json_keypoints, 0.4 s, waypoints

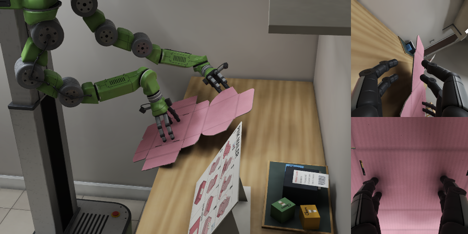R 486 -16 875, 39 1 -92, -2 100 0, 126, tips 18 -75 146, 18 74 147, -18 74 147, -18 -74 147. L 691 190 979, 55 -83 -10, -40 -37 84, 49, tips 18 33 147, 18 -33 146, -18 -33 147, -18 33 147. Base. Camera 863 -1796 1931, -17 86 -48, 98 18 -3
{"right": {"points": [439.5, -16.4, 985.9, 487.4, -88.8, 875.5, 485.2, 57.3, 875.5], "thumb": [18.4, -74.5, 146.4], "index": [18.4, 74.0, 146.8], "middle": [-18.4, 73.9, 146.9], "ring": [-18.4, -73.8, 146.7]}, "left": {"points": [625.4, 289.3, 991.6, 677.4, 177.0, 1008.4, 705.1, 202.5, 950.3], "thumb": [18.4, 32.7, 146.6], "index": [18.4, -32.6, 146.4], "middle": [-18.4, -32.8, 146.5], "ring": [-18.4, 32.7, 146.9]}, "base": [0.0, 0.0, 0.000]}

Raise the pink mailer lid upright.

{"right": {"points": [438.9, -18.2, 974.6, 485.7, -85.7, 863.4, 483.6, 51.8, 864.0], "thumb": [19.4, -68.6, 148.5], "index": [18.4, 71.1, 148.0], "middle": [-18.4, 71.9, 146.9], "ring": [-18.4, -70.4, 147.9]}, "left": {"points": [627.6, 221.1, 988.5, 679.7, 108.9, 1005.8, 707.6, 134.4, 947.3], "thumb": [18.4, 33.1, 146.5], "index": [18.4, -32.6, 146.5], "middle": [-18.4, -33.3, 146.4], "ring": [-18.4, 32.9, 147.0]}, "base": [-0.1, 0.0, 0.000]}
